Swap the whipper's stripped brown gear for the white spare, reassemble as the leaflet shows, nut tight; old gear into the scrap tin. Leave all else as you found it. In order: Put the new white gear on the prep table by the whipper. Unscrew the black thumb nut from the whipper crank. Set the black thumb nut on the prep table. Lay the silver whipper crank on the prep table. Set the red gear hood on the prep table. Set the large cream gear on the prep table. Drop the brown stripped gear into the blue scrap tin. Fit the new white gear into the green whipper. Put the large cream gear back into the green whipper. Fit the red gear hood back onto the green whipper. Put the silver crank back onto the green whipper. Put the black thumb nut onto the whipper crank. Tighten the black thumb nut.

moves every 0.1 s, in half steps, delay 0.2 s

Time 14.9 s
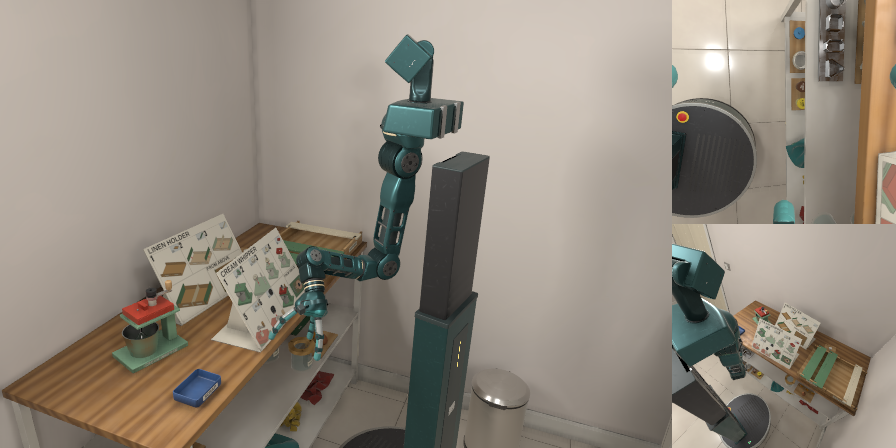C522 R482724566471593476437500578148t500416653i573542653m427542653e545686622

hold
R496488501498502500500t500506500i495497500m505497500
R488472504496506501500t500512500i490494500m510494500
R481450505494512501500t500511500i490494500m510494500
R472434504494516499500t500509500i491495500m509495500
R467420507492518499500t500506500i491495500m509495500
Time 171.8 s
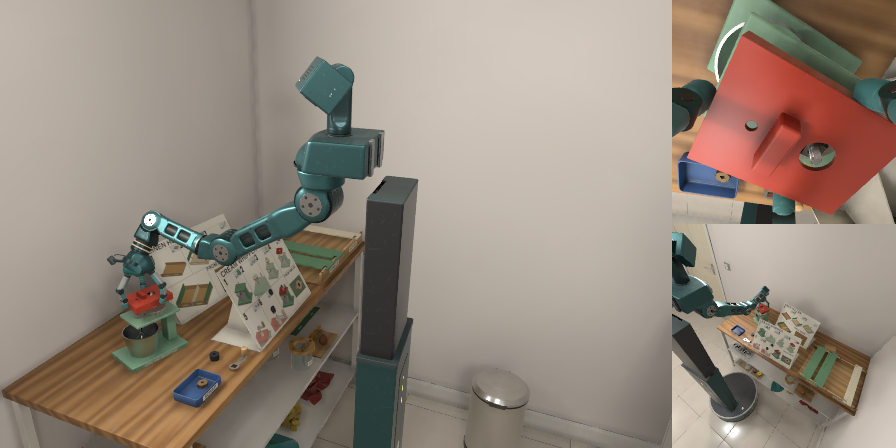C522 R357710601500600500565500576104t500441653i552530653m447531652e429661591

R500500500i488495500m512494500
R502506500i488495500m512494500
R502512500500500502500i488495500m512495500
R502518500i488495500m512495500
R502522500i488495500m512495500
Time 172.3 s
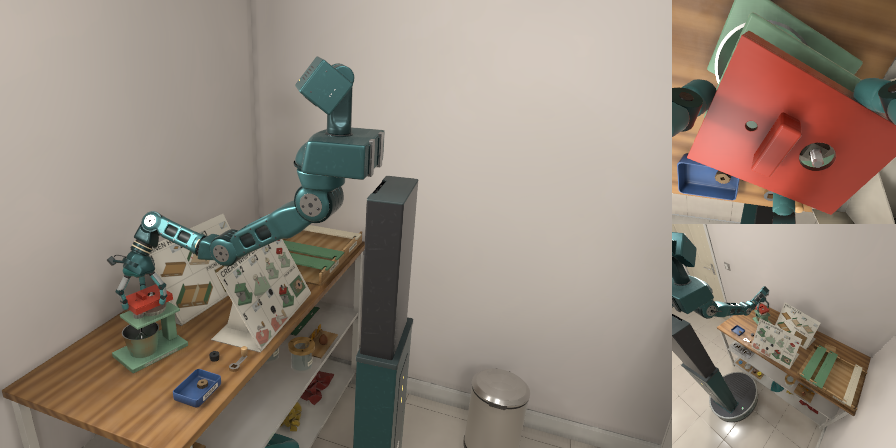C522 R357711601500600500564500576104t500441653i552530653m447531652e429661591

R500524498i488495500m512495500
R500526498i488495500m512495500
R502530500i488495500m512495500
R502530500m511494501
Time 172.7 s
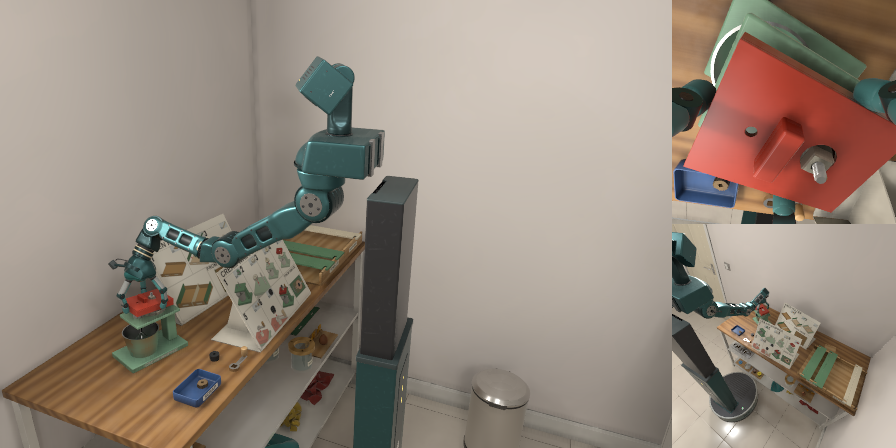C522 R357714601499600500565501576104t500441653i552530652m446531652e430662591

R500524500
hold
hold
hold
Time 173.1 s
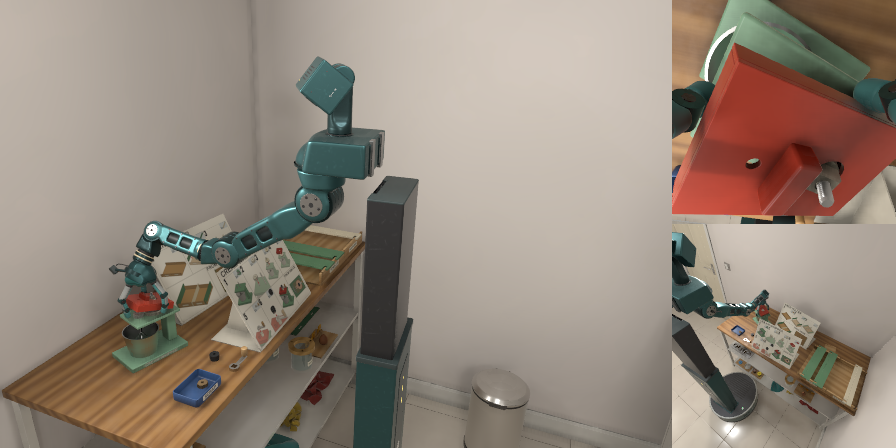C522 R357719601499600500565500576102t500443653i552530652m447531652e430662591

hold
hold
R500500498
R501500496
Ri493496500
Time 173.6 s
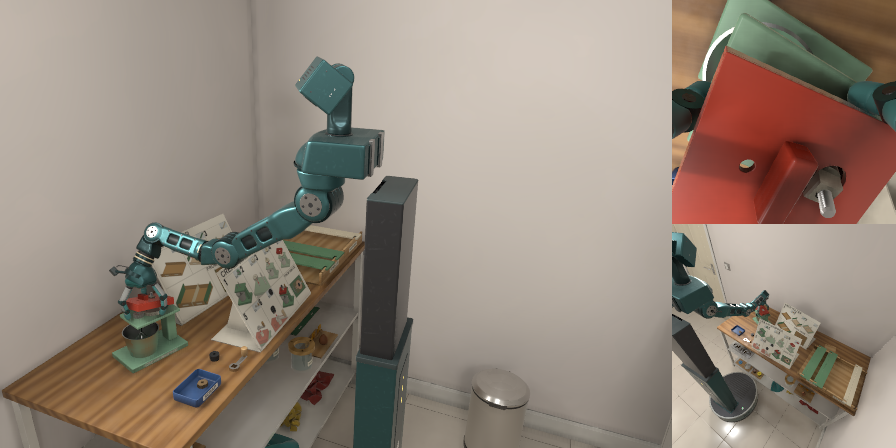C522 R357720601499600500564501576096t500443653i549528653m451528653e430662591

Rt500499500i496497500m504498500
R501500496t500496500i501500500m499501500
Rt500495500i504502500m496503499
Ri504502500m495503499
Ri503502500
hold
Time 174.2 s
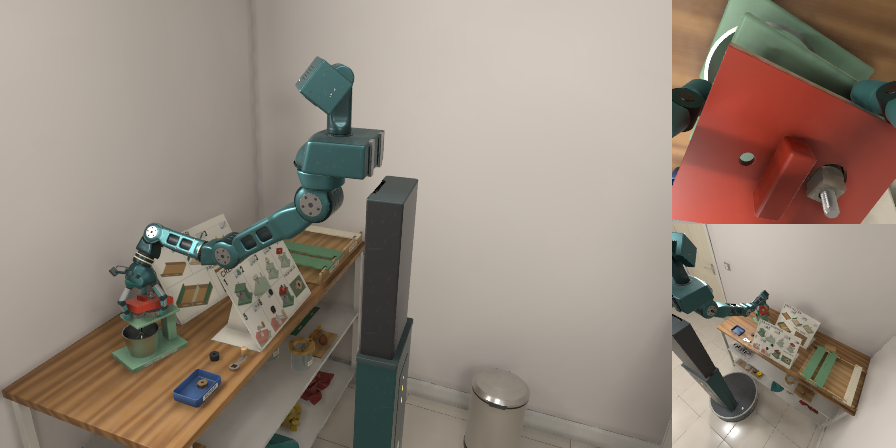C522 R357720601499600500564501577101t500440653i551530653m450529653e430663590

hold
Ri499500500
R500498500
hold
hold
